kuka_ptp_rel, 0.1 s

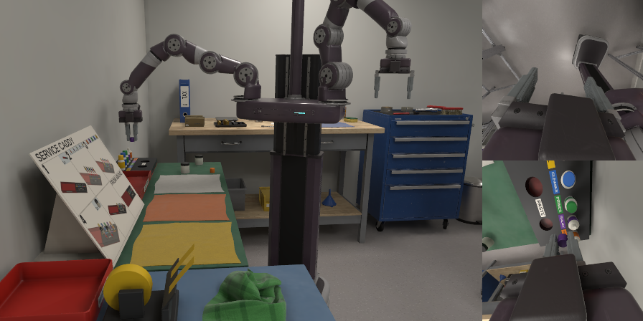R joints 70 72 -19 85 0 43 -97, 232 -666 136, -1 1 -100, 46 -89 -1, 20. L joints 57 -18 31 114 0 53 -57, 201 402 355, 0 1 -100, -1 -100 -1, 94. Torso joints 844. Base. Camera 1664 392 431, -91 -34 -22, -35 94 1

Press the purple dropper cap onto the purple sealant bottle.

R: PTP_REL {A1 -0.02, A2 2.31, A3 -0.06, A4 -3.59, A5 0.00, A6 1.34, A7 0.01}
R: GRIP(0.0)
